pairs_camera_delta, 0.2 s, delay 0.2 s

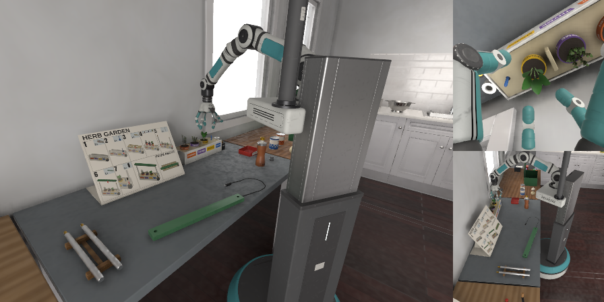R -124 -162 1435, -4 93 36, -85 -22 49, 77, tips 0 -46 147, 112 -37 129, 27 38 147, -28 37 147, -113 -37 129. Base. Camera 547, 4 -94 -35

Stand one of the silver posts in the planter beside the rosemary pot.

position x=+12 y=-1 z=-15 rotation rx=-0.2 ry=+0.0 rz=-0.1 grip=+1 thumb thumb_x=+0 thumb_y=+0 thumb_z=+0 index index_x=+0 index_y=+0 index_z=+0 middle middle_x=+0 middle_y=+0 middle_z=+0 ring ring_x=-1 ring_y=+0 ring_z=+0 little little_x=+0 little_y=+0 little_z=+0 | base forward=+0 left=+0 turn_left=+0.0
